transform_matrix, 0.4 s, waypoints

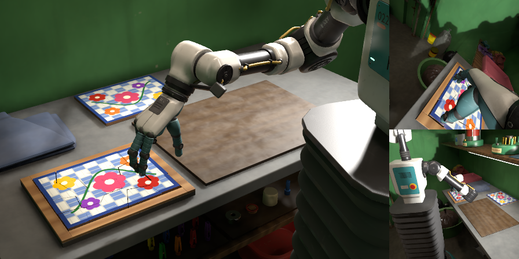R 369 -304 961, 2 1 -100, 90 44 2, 89, tips 15 -6 124, 24 99 126, 7 98 125, -10 40 66, -22 39 60. Base. Camera 548 674 1599, -22 -84 -49, -97 26 -1
matrix: -0.441 0.897 0.019 0.369 0.897 0.441 0.006 -0.304 -0.003 0.019 -1.000 0.961; gripper: 0.089; thumb: 0.015 -0.006 0.124; index: 0.024 0.099 0.126; middle: 0.007 0.098 0.125; ring: -0.010 0.040 0.066; little: -0.022 0.039 0.060
base: 0.000 0.000 0.000

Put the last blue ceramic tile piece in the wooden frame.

matrix: -0.441 0.898 0.001 0.390 0.898 0.441 -0.005 -0.261 -0.005 -0.001 -1.000 1.005; gripper: 0.090; middle: 0.007 0.099 0.125
